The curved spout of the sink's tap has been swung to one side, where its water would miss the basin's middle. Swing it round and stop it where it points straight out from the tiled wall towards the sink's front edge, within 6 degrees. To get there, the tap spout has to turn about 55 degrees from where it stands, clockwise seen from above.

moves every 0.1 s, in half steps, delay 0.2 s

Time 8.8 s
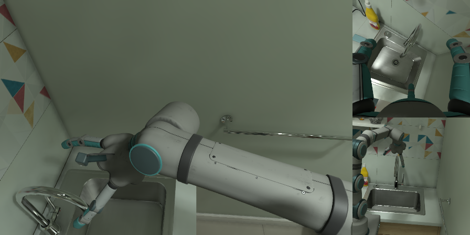C546 R453633323432573504506500600184t500395679i592553679m408553679e591582264

hold
hold
hold
hold
hold
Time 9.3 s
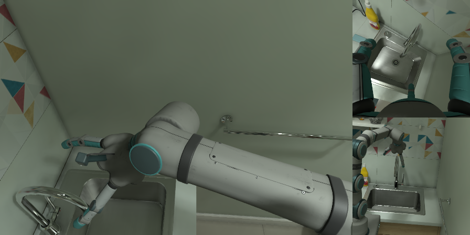C546 R453633323432573504506500600184t500394679i592553679m408553679e591582264

hold
hold
hold
hold
hold
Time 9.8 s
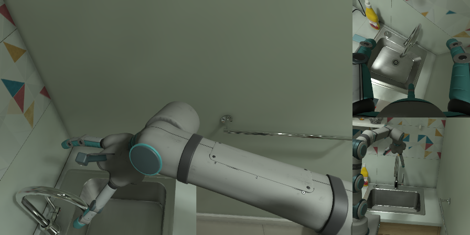C546 R453633323432573504506500600184t500394679i592553679m408553679e591582264

done
